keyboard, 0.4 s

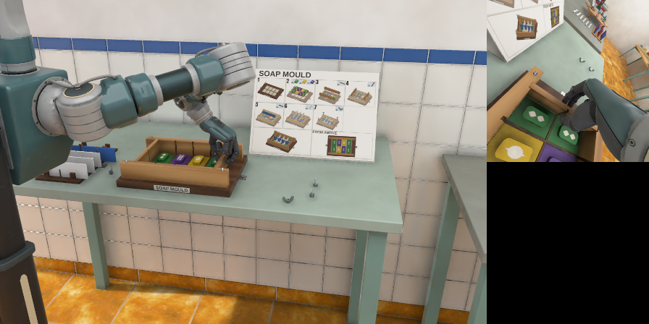R -66 605 1356, -4 100 1, 98 4 -19, 18, tips 15 30 124, 24 63 125, 6 63 126, -10 40 63, -22 40 56. Base. Camera 669, 0 42 91, 100 1 0

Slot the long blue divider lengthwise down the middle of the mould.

> a22 r46 w5 q4 z2 thumb 0 -1 0 ring 0 -1 1 little 0 -1 1
